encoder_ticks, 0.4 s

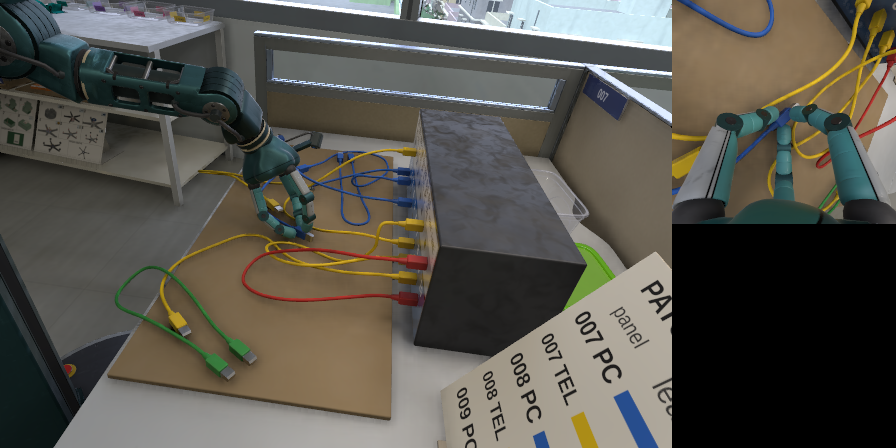R joints 31 -13 95 21 -53 83, 352 -192 28, 16 -55 -82, -71 -64 29, 16, tips 0 -16 153, 15 8 152, -14 8 153. Torso joints 762. Base. Camera 35 -687 442, 52 64 -57, 81 -59 7
2400,1904,3132,2293,1448,2996,16,0,-16,153,15,8,152,-14,8,153,762,0,0,2048

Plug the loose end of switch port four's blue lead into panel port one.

2399,1905,3130,2291,1449,2997,0,0,-8,150,7,4,149,-5,3,149,762,0,0,2048
